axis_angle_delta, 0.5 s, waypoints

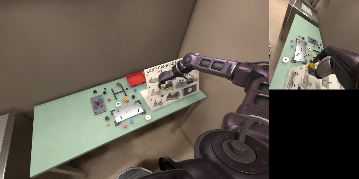R 435 -368 236, 0 0 -100, 52 86 0, 5, tips 13 27 104, 13 52 105, 5 38 53, -9 36 47, -18 36 43. Base. Camera 118 -38 756, 56 -27 -78, -44 -90 0

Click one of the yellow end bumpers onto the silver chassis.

position: 0.1 0.0 0.0; gripper: 0.0; thumb: 0.1 1.0 -0.3; index: 0.2 -1.0 -0.3; middle: 0.0 0.0 0.0; ring: 0.0 0.0 0.0; little: 0.0 0.0 0.0
base: 5.8 10.8 -0.8
